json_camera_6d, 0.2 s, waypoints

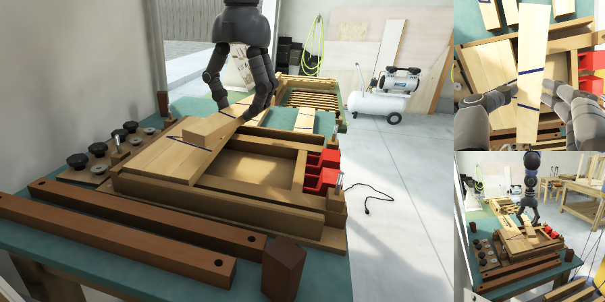R 21 -91 528, -2 88 47, 84 27 -47, 42, tips 0 -32 176, 15 32 178, -15 32 178. Base. Camera 310, 1 -89 -46
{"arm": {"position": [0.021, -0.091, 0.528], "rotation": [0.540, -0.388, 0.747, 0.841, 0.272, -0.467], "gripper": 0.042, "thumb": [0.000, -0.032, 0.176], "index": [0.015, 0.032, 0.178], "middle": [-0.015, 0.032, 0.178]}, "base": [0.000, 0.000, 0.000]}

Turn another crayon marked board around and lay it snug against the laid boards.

{"arm": {"position": [0.029, -0.063, 0.516], "rotation": [0.377, -0.428, 0.822, 0.926, 0.187, -0.327], "gripper": 0.027, "thumb": [0.000, -0.011, 0.169], "index": [0.015, 0.015, 0.173], "middle": [-0.015, 0.015, 0.173]}, "base": [0.000, 0.000, 0.000]}
